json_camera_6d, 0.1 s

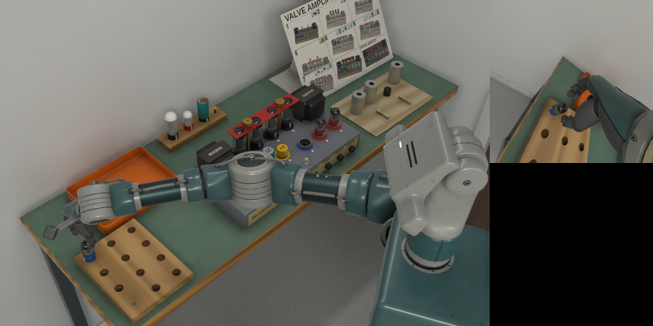R -376 172 1351, 1 71 71, -66 -53 54, 43, tips 15 18 124, 24 76 125, 6 76 125, -10 41 66, -22 39 60. Base. Camera 1175, 0 -71 -70
{"arm": {"position": [-0.376, 0.172, 1.351], "rotation": [-0.753, 0.472, -0.459, -0.658, -0.527, 0.538], "gripper": 0.043, "thumb": [0.015, 0.018, 0.124], "index": [0.024, 0.076, 0.125], "middle": [0.006, 0.076, 0.125], "ring": [-0.010, 0.041, 0.066], "little": [-0.022, 0.039, 0.060]}, "base": [0.000, 0.000, 0.000]}

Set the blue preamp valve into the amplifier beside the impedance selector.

{"arm": {"position": [-0.377, 0.173, 1.354], "rotation": [-0.751, 0.472, -0.462, -0.660, -0.527, 0.536], "gripper": 0.043, "thumb": [0.015, 0.018, 0.124], "index": [0.024, 0.076, 0.125], "middle": [0.006, 0.075, 0.125], "ring": [-0.010, 0.041, 0.066], "little": [-0.021, 0.039, 0.059]}, "base": [0.000, 0.000, 0.000]}
